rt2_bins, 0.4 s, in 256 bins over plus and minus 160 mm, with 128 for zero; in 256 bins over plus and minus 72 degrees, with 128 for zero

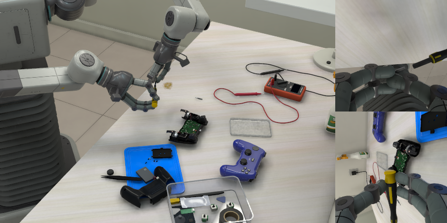R 492 423 877, 34 80 -50, -15 -48 -86, 10, tips 0 -14 144, 12 13 146, -12 13 146. L 372 469 862, -9 -33 -94, 67 -72 19, 0, tips 0 3 128, 12 -3 130, -12 0 129. Camera 1587 58 1738, -74 28 -62, 35 94 1

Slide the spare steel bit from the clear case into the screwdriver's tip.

0 128 128 128 128 128 128 255 128 128 128 128 128 128 128 128 128 133 126 129 129 128 129 255 128 128 128 128 128 128 128 128 128
